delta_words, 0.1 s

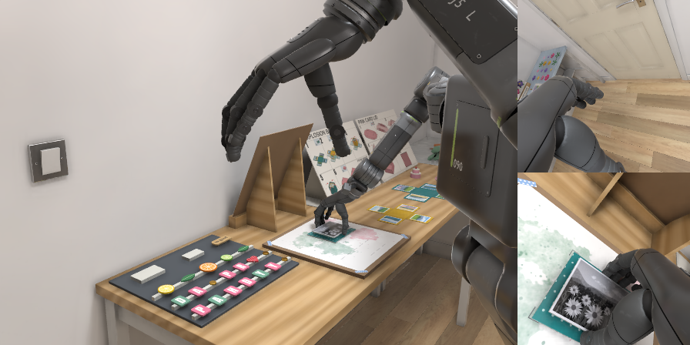R 232 578 1434, 0 100 1, -80 -1 61, 76, tips 15 3 124, 20 93 125, 5 94 125, -12 93 121, -27 90 109. L 33 113 517, 0 100 0, 100 0 5, 96, tips 15 12 123, 21 -106 124, 4 -106 125, -13 -107 122, -28 -104 102. Base. Camera 609, 0 27 96, 100 0 0

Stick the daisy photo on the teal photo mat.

R right 1 away 1 tipaway 0 close 14t500501500i500499500m500499500r500499500l500501500 L right 0 B500500500
